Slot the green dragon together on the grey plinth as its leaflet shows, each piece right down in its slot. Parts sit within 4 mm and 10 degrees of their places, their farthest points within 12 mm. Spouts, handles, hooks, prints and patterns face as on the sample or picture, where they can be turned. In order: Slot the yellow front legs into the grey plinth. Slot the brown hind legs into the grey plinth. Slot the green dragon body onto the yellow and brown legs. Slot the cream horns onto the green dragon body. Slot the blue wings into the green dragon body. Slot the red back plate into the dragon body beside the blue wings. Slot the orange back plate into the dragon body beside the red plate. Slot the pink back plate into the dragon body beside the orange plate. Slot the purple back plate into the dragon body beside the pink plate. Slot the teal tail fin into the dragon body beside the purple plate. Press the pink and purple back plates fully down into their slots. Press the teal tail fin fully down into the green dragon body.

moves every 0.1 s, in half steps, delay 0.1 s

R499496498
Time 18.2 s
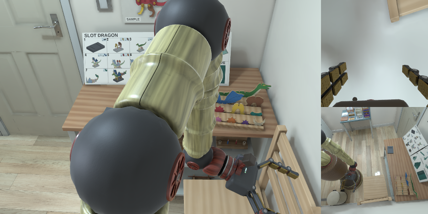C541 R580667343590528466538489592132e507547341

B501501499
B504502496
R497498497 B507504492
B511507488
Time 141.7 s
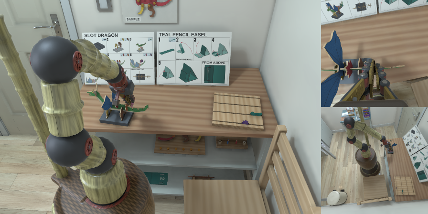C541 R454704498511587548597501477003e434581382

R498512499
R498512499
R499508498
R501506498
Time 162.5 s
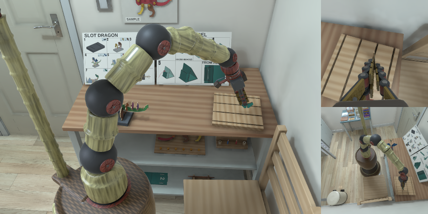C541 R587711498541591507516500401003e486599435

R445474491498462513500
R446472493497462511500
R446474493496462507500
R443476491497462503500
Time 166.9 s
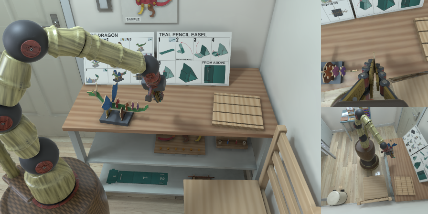C541 R485696491511588546597500477003e402583409

B478531500
B483524500
B489516500
B495507500
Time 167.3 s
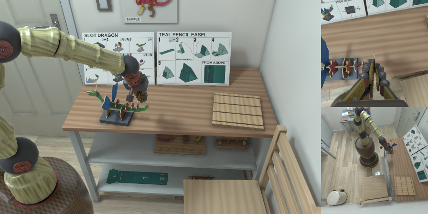C541 R468696492511588546597500477003e386583410

hold
hold
hold
hold
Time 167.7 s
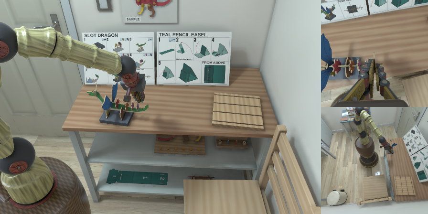C541 R467696492510588546597500477003e384583410

hold
hold
hold
R499506498
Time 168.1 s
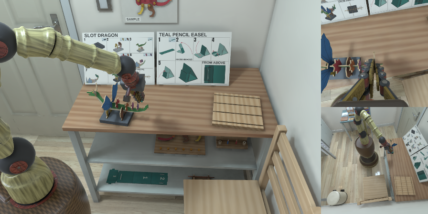C541 R467696492511588546597500477003e384583410

R499516496
R498526494
R498528494
R499524496
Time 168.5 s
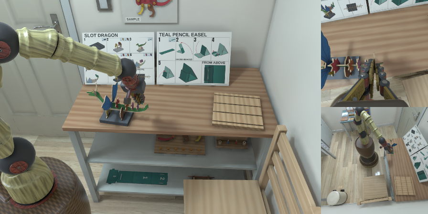C541 R467699491511588546597500477003e385584410

R499516496
hold
R498500499
hold
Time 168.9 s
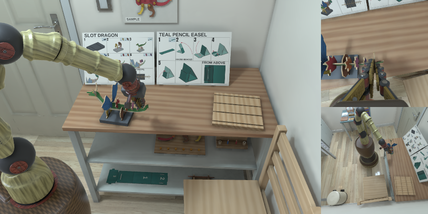C541 R467704491511588546597500477003e386585411

hold
R498498501500498500500
R499500502
R499504502500498500500
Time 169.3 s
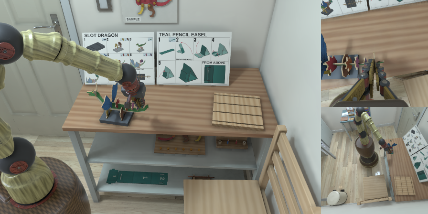C541 R467704491510588546598500478003e386585411

R498504501
hold
hold
hold
R498500501501500502500
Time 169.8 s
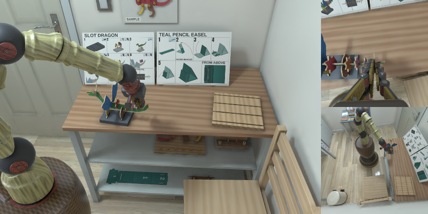C541 R466705492510588546598500479003e387585412

R498506501
R499508498
R499506498
R498504499
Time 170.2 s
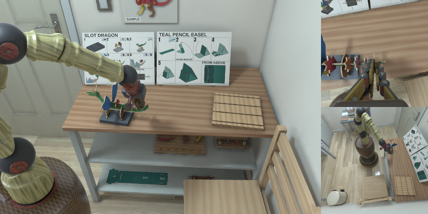C541 R466707492509588547598501479003e388586413

R498504499
hold
hold
hold
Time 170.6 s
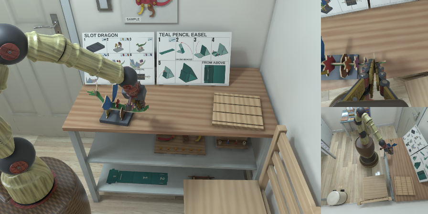C541 R467707492509588547598501478003e388586413

R498500499
R498502499
R498502499
hold
hold
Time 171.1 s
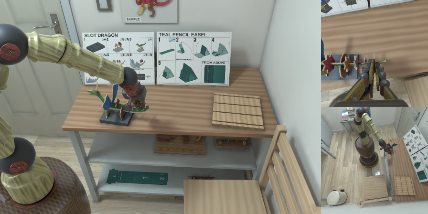C541 R467708492510588547598501478003e389586413

R498496499
R498492499501500502510
R498492499500500500504
hold
hold
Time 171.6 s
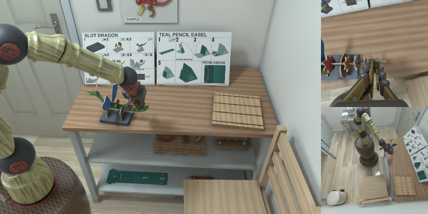C541 R466707492509588547598501478003e388586413

hold
hold
hold
hold
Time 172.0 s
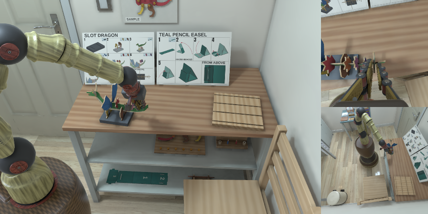C541 R466707492509588547598501478010e388586413

R497496490504500501500
R494494481508500500500
R490492463516500498500
R488490451522500496500
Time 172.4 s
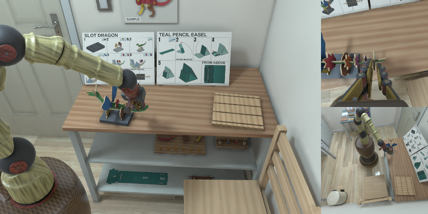C541 R466707489509586550598502479010e387586411

R487492446524500495500
R488492449526502497500
R488496466526508503500
R488502481524516510500
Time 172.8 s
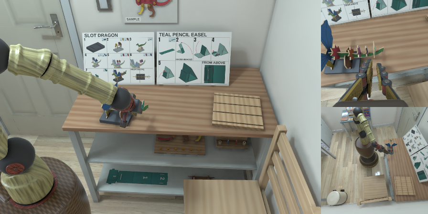C541 R463706478512575565597504478010e380589403

R492506494523520516500
R492506502524522518500
R493506506523522521500
R491506505523522523500
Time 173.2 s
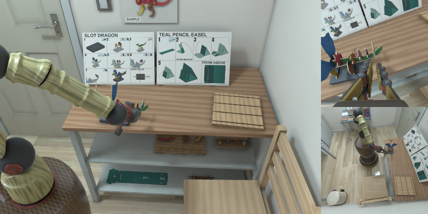C541 R461707478515563577591522464010e379593402

R493508504524522524500
R493508504524520524500
R493506504526518524500
R491506505526518524540
